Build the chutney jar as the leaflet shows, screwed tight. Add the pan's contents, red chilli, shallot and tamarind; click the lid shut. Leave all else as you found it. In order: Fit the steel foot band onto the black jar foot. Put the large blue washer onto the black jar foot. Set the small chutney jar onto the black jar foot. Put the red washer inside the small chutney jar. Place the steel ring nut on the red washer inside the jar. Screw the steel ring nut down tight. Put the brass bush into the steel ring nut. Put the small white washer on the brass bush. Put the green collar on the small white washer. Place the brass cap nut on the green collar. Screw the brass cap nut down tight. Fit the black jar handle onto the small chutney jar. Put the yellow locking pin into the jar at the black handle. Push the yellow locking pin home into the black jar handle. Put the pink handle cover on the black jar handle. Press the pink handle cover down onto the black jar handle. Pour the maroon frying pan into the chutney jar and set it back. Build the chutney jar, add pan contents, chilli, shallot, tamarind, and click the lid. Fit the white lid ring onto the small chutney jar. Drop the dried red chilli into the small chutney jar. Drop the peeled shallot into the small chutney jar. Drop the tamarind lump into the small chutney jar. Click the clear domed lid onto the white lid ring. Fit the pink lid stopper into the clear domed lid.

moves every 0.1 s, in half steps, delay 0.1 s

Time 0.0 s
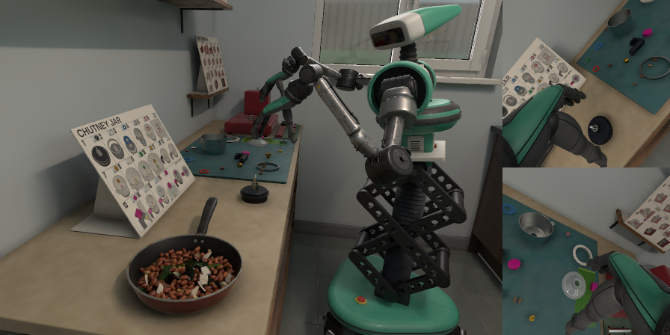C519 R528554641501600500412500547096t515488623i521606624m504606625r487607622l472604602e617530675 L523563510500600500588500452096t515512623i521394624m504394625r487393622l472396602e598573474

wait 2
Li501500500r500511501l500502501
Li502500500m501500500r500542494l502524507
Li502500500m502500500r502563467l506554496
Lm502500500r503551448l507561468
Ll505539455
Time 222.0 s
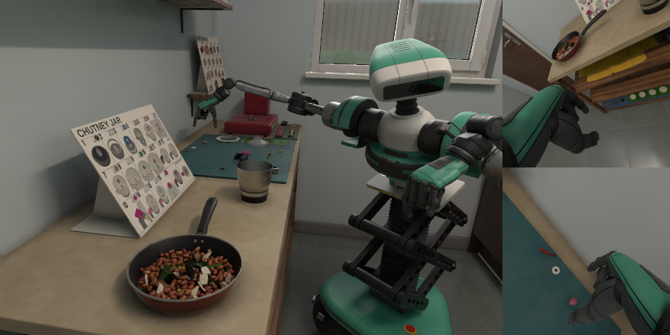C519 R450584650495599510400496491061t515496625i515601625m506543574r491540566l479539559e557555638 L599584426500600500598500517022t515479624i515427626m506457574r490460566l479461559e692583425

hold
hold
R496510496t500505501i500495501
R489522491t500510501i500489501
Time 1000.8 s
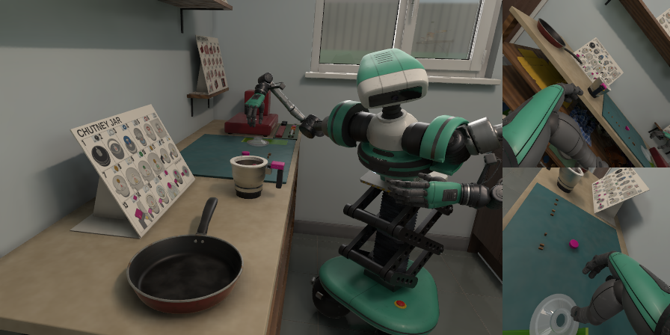C519 R510584658500600499450499414060t515509624i523585626m506584625r490540566l478539560e580589679 L616586484446504584584498554096t515522618i521385619m504384620r487384617l472388596e721536486

R504566548500494500500
R500542530500496500500
R501520514
hold
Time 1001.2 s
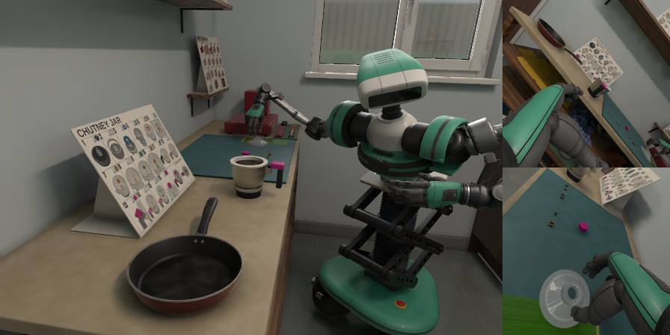C519 R511596667500600499453500412060t515509624i523585626m506584625r490540566l478539560e587592681 L616586484446504584584498554096t515522618i521385619m504384620r487384617l472388596e721536487

hold
hold
hold
hold
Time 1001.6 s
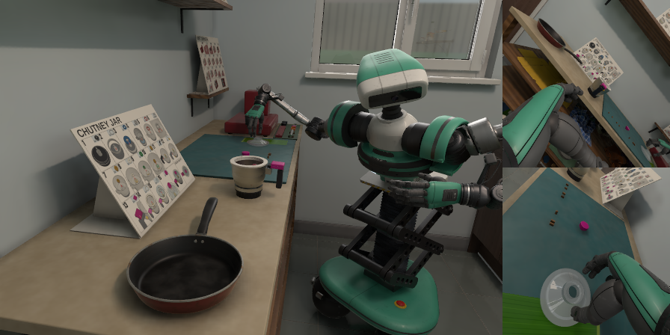C519 R511596667500600500453500412060t515509624i523585626m506584625r490540566l478539560e588592681 L616586484446504584584498554096t515522618i521385619m504384620r487384617l472388596e721536487

R510508499e516496505
R518520499e533496507
R514524499e533500505
R506522500
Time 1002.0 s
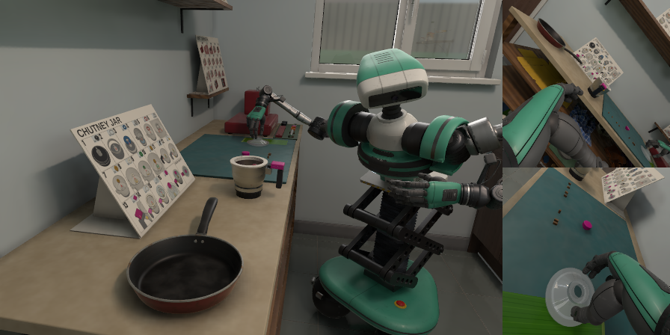C519 R513599667500600500453500412060t515509624i523585626m506584625r490540566l478539560e591592682 L616586484446504584584498554096t515522618i521385619m504384620r487384617l472388596e721536486

R502514500
hold
hold
hold
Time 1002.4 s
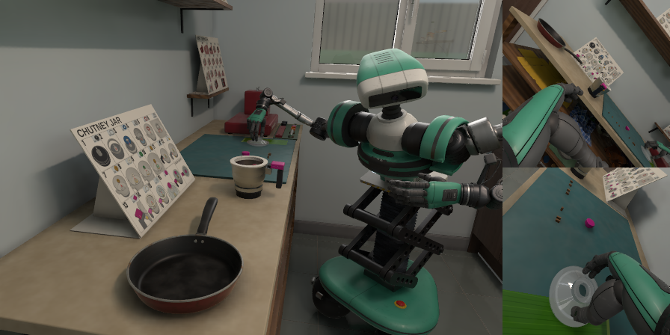C519 R513601667500600500453500412060t515509624i523585626m506584625r490540566l478539560e593592682 L616586484446504584584498554096t515522618i521385619m504384620r487384617l472388596e721536486

hold
Rt500505500i500496500m500495500
hold
Rt500505500i500496500m500495500
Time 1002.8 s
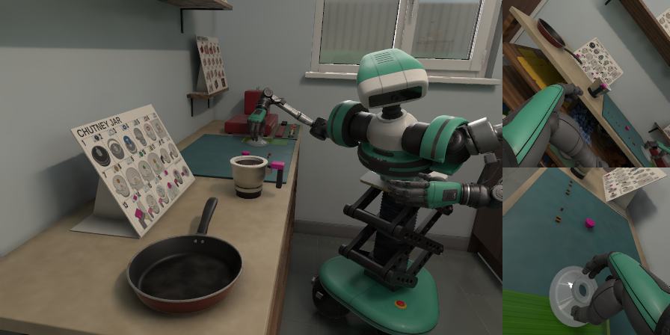C519 R513601667500600500453500412056t515511624i523583626m506582625r490540566l478539560e593592682 L616586484446504584584498554096t515522618i521385619m504384620r487384617l472388596e721536486

Rt500504500i500495500m500495500
Rt500504500i500495500m500495500
Rt500504500i500495500m500495500
Rt500504500i500495500m500495500
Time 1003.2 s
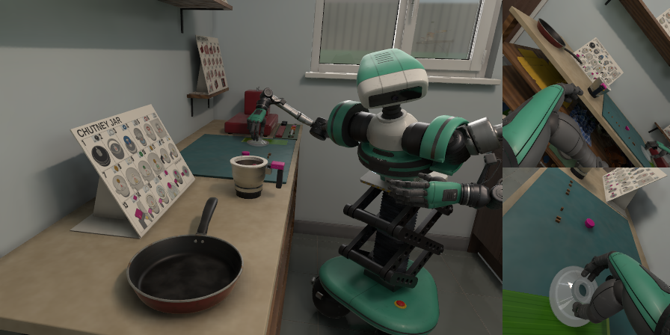C519 R513601667500600500453500412044t515517624i523577626m506576625r490540566l478539560e593592682 L616586484446504584584498554096t515522618i521385619m504384620r487384617l472388596e721536486

Rt500504500i500495500m500495500
Rt500504500i500494500m500499500
Rt500499500i500494500
R500500500t500503499i500498499m500497499l501500499
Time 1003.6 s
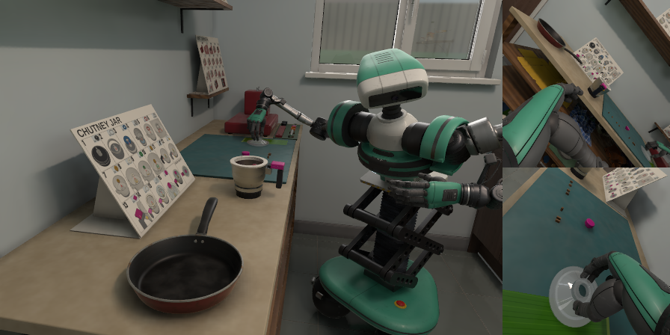C519 R513601667500600500453500412038t515519625i523572626m506573626r490540566l478539560e593592682 L616586484446504584584498554096t515522618i521385619m504384620r487384617l472388596e721536486

Rt501512498i500495499m500493498r500500498l501501498
Rt501518496i499494498m500492497r500500497l501500497
Rt501517497m500493498r500500497l501500497
Ri499493499m500492498r500500497l501500497
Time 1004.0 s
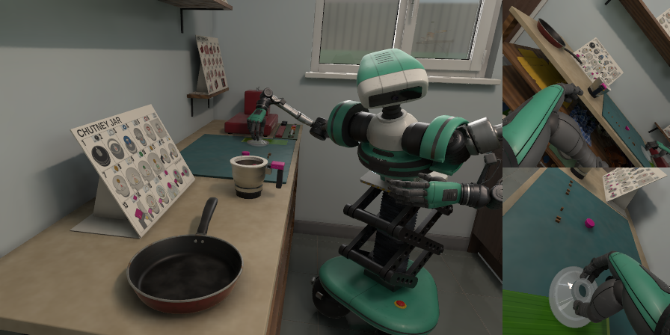C519 R513601667500600500453500412036t515520624i524570625m506572625r490540564l479539558e593592682 L616586484446504584584498554096t515522618i521385619m504384620r487384617l472388596e721536486

Rt501516497r500500497
Rt501517497m500491498r500500497l500500498
Ri499492498r500500497l500500498
Rl500500498
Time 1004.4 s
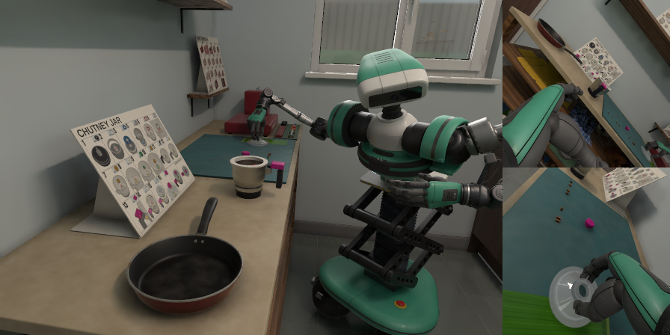C519 R513601667500600500453500412036t515520624i524570626m506572625r490540560l479539555e593592682 L616586484446504584584498554096t515522618i521385619m504384620r487384617l472388596e721536486

Rt501518496m500491497r500501497l500501498
Rt501519496l500501498
Ri499492498m500490497
Rt501520496r500501499l500501499
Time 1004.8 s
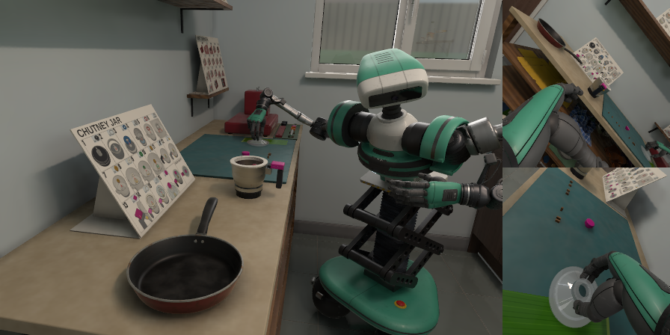C519 R513601667500600500453500412036t515520624i524570625m506572625r490541557l479540552e593592682 L616586484446504584584498554096t515522618i521385619m504384620r487384617l472388596e721536486

hold
Ri499491498r500501499l500501499
Rt502521495r499501499
hold
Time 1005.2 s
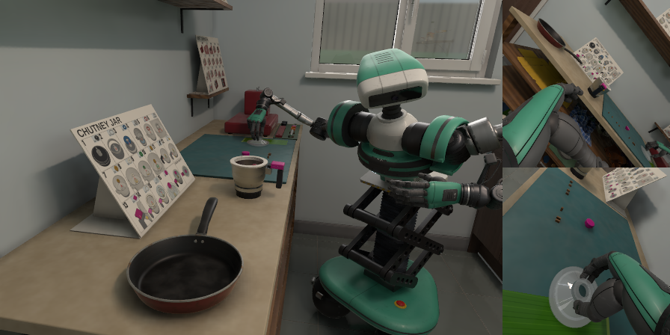C519 R513601667500600500453500412036t515520624i524570625m506572625r490542556l478541551e593592682 L616586484446504584584498554096t515522618i521385619m504384620r487384617l472388596e721536486

Rt502522495m500489497r500501500
Rr500501500
Ri499490498
hold
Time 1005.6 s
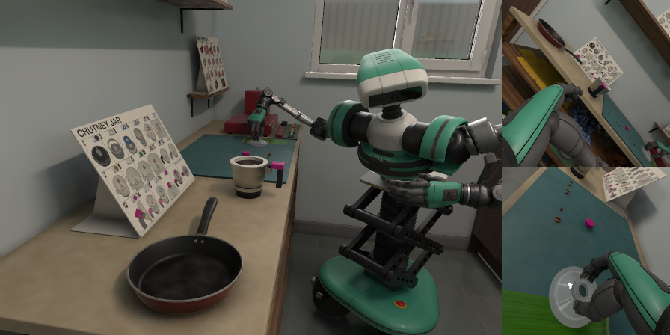C519 R513601667500600500453500412036t515520624i524570625m506572625r490543556l478541551e593592682 L616586484446504584584498554096t515522618i521385619m504384620r487384617l472388596e721536486

hold
hold
hold
hold
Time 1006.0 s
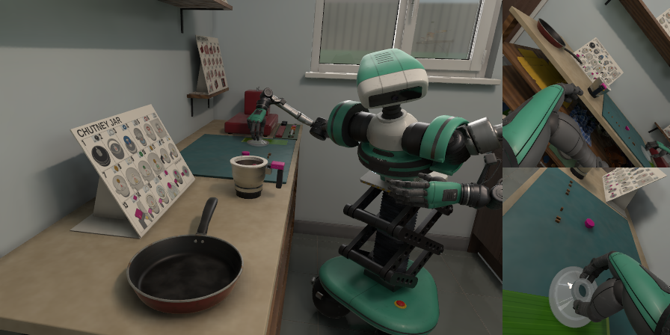C519 R513601667500600500453500412036t516520624i524570626m506572625r490543556l478541551e593592682 L616586484446504584584498554096t515522618i521385619m504384620r487384617l472388596e721536486

hold
hold
hold
hold
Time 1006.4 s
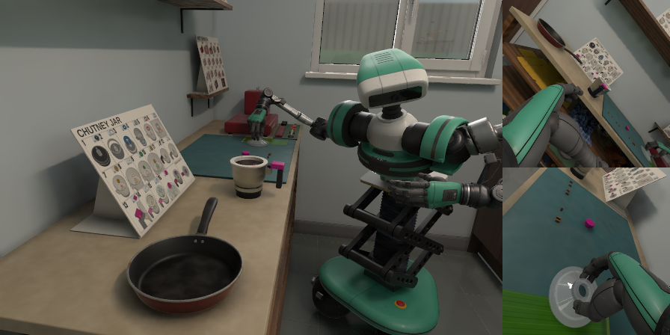C519 R513601667500600500453500412036t516520624i524570626m506572625r490543556l478541551e593592682 L616586484446504584584498554096t515522618i521385619m504384620r487384617l472388596e721536486

hold
hold
hold
hold
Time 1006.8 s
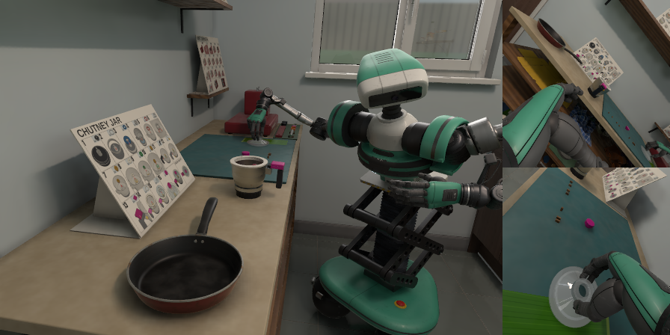C519 R513601667500600500453500412036t516520624i524570626m506572625r490543556l478541551e593592682 L616586484446504584584498554096t515522618i521385619m504384620r487384617l472388596e721536486

hold
hold
hold
hold
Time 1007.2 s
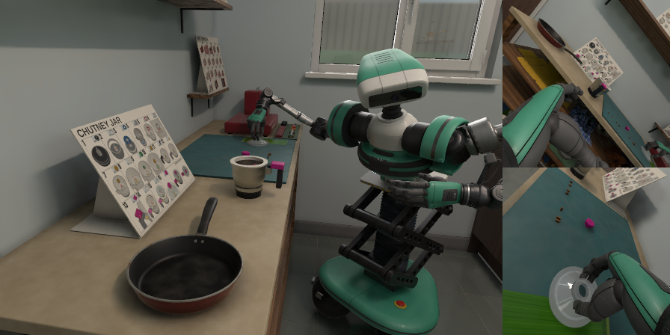C519 R513601667500600500453500412036t516520624i524570626m506572625r490543556l478541551e593592682 L616586484446504584584498554096t515522618i521385619m504384620r487384617l472388596e721536486

hold
hold
hold
hold
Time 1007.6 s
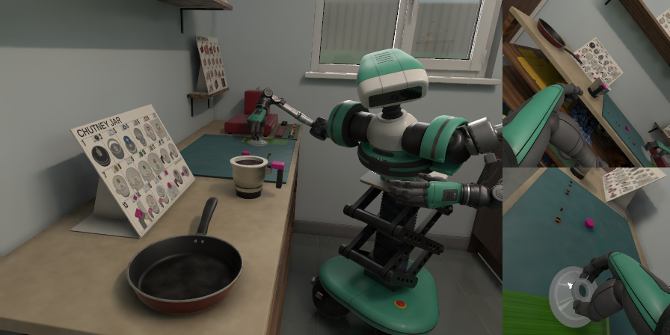C519 R513601667500600500453500412036t516520624i524570626m506572625r490543556l478541551e593592682 L616586484446504584584498554096t515522618i521385619m504384620r487384617l472388596e721536486

hold
hold
hold
hold
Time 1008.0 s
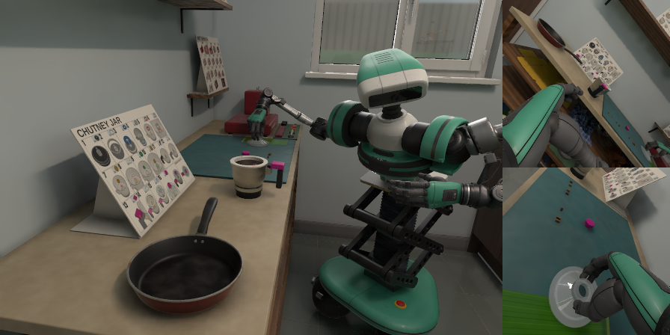C519 R513601667500600500453500412036t516520624i524570626m506572625r490543556l478541551e593592682 L616586484446504584584498554096t515522618i521385619m504384620r487384617l472388596e721536486

hold
hold
hold
hold
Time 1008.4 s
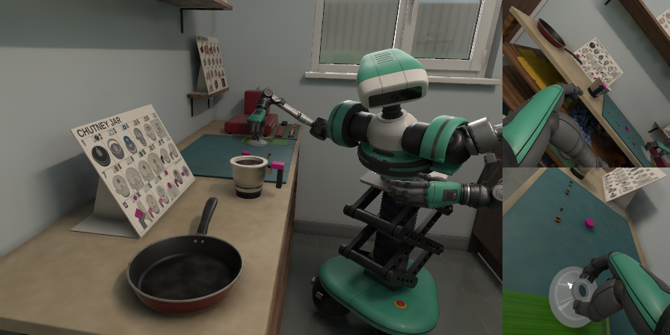C519 R513601667500600500453500412036t516520624i524570626m506572625r490543556l478541551e593592682 L616586484446504584584498554096t515522618i521385619m504384620r487384617l472388596e721536486

hold
hold
hold
hold
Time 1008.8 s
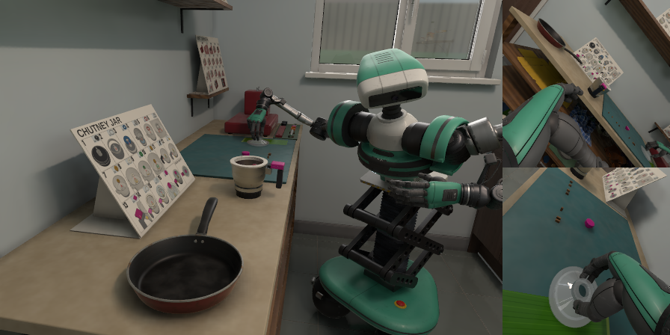C519 R513601667500600500453500412036t516520624i524570626m506572625r490543556l478541551e593592682 L616586484446504584584498554096t515522618i521385619m504384620r487384617l472388596e721536486

hold
hold
hold
hold
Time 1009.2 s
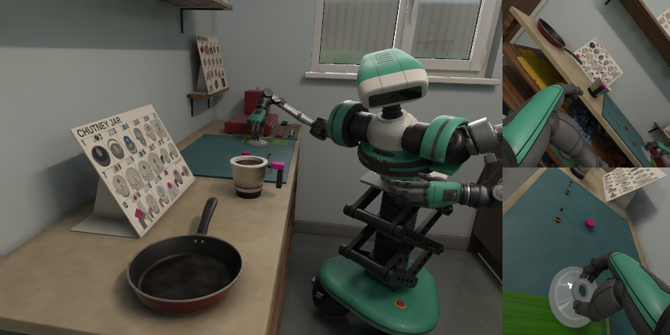C519 R513601667500600500453500412036t516520624i524570626m506572625r490543556l478541551e593592682 L616586484446504584584498554096t515522618i521385619m504384620r487384617l472388596e721536486

hold
hold
hold
hold
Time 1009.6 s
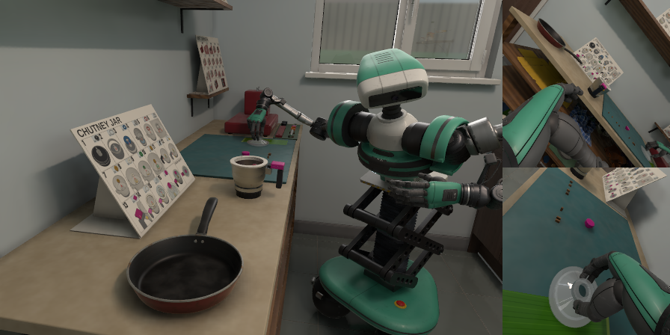C519 R513601667500600500453500412036t516520624i524570626m506572625r490543556l478541551e593592682 L616586484446504584584498554096t515522618i521385619m504384620r487384617l472388596e721536486

hold
hold
hold
hold
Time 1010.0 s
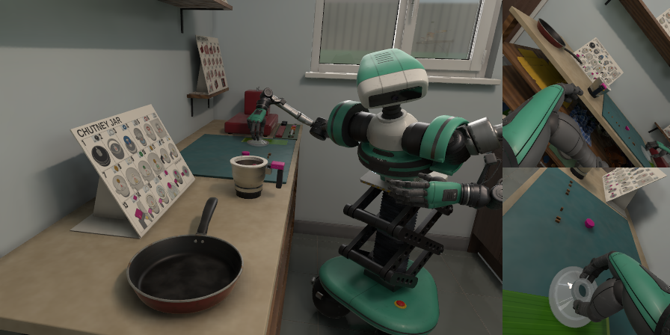C519 R513601667500600500453500412036t516520624i524570626m506572625r490543556l478541551e593592682 L616586484446504584584498554096t515522618i521385619m504384620r487384617l472388596e721536486

hold
hold
hold
hold
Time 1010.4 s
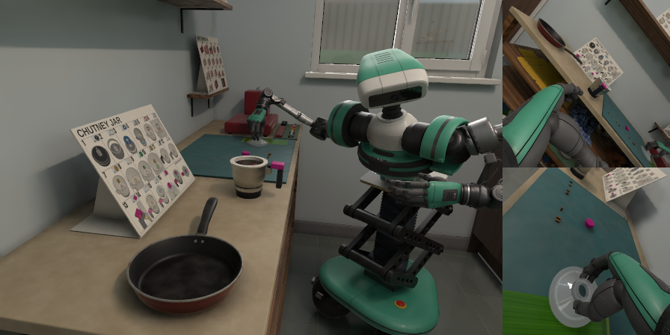C519 R513601667500600500453500412036t516520624i524570626m506572625r490543556l478541551e593592682 L616586484446504584584498554096t515522618i521385619m504384620r487384617l472388596e721536486

hold
hold
hold
hold
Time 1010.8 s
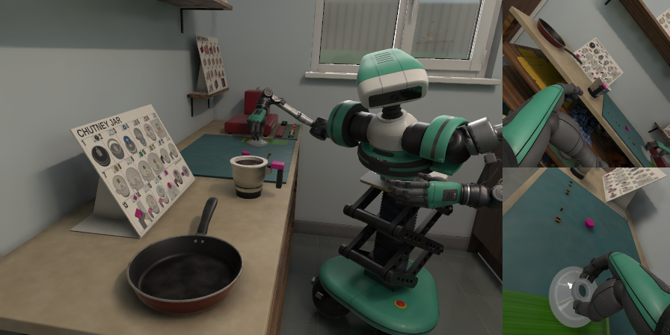C519 R513601667500600500453500412036t516520624i524570626m506572625r490543556l478541551e593592682 L616586484446504584584498554096t515522618i521385619m504384620r487384617l472388596e721536486

hold
hold
hold
hold
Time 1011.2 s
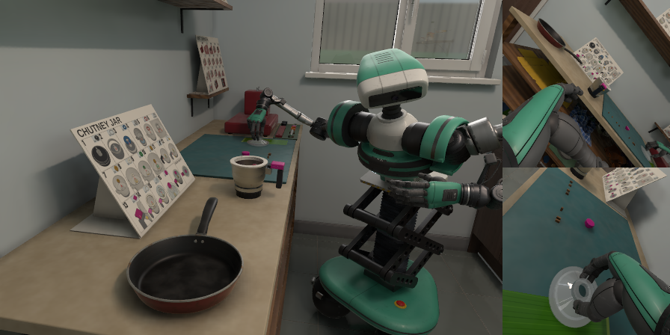C519 R513601667500600500453500412036t516520624i524570626m506572625r490543556l478541551e593592682 L616586484446504584584498554096t515522618i521385619m504384620r487384617l472388596e721536486

hold
hold
hold
hold
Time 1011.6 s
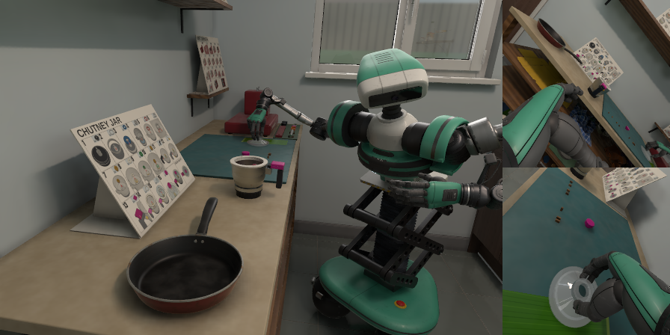C519 R513601667500600500453500412036t516520624i524570626m506572625r490543556l478541551e593592682 L616586484446504584584498554096t515522618i521385619m504384620r487384617l472388596e721536486

hold
hold
hold
hold
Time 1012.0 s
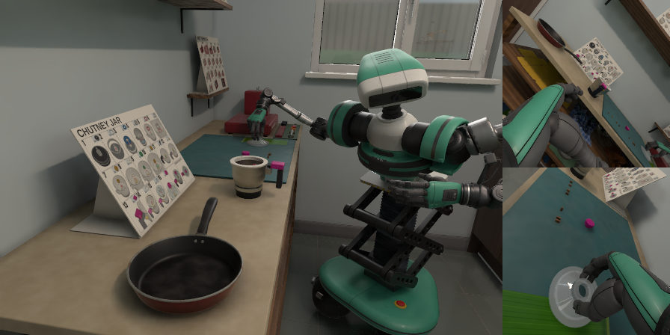C519 R513601667500600500453500412036t516520624i524570626m506572625r490543556l478541551e593592682 L616586484446504584584498554096t515522618i521385619m504384620r487384617l472388596e721536486

hold
hold
hold
hold
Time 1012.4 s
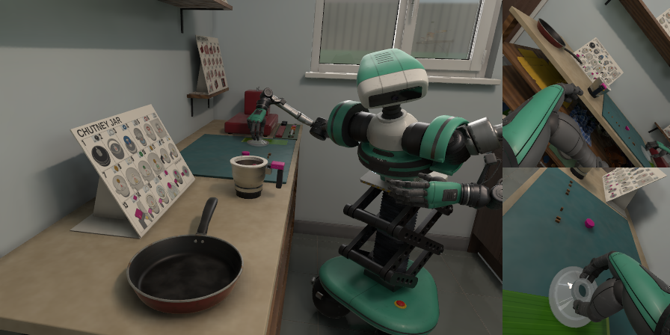C519 R513601667500600500453500412036t516520624i524570626m506572625r490543556l478541551e593592682 L616586484446504584584498554096t515522618i521385619m504384620r487384617l472388596e721536486

hold
hold
hold
hold
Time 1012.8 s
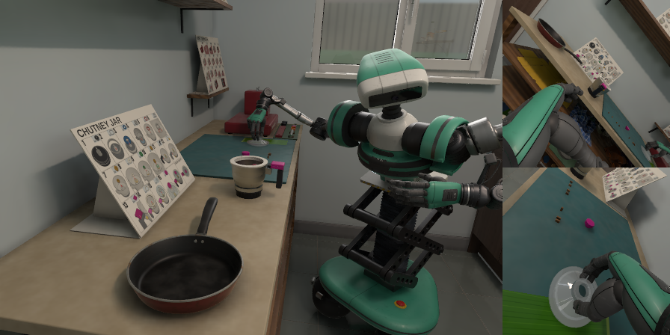C519 R513601667500600500453500412036t516520624i524570626m506572625r490543556l478541551e593592682 L616586484446504584584498554096t515522618i521385619m504384620r487384617l472388596e721536486

hold
hold
hold
hold
